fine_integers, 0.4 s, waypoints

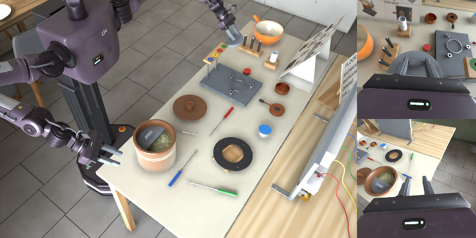R 481 -356 1108, 73 35 -59, 44 -90 0, 32. L 489 699 964, 71 -5 -71, -7 -100 0, 44. Base. Camera 932 -695 1987, -32 53 -78, 86 51 0
48100,-35580,110831,-25677,-5872,-13005,3160,48943,69854,96364,28719,-1043,11906,4360,0,0,0

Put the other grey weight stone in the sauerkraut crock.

48123,-35588,110810,-25679,-5866,-13003,3160,49369,64805,103801,28671,-1078,11969,3200,1,0,0
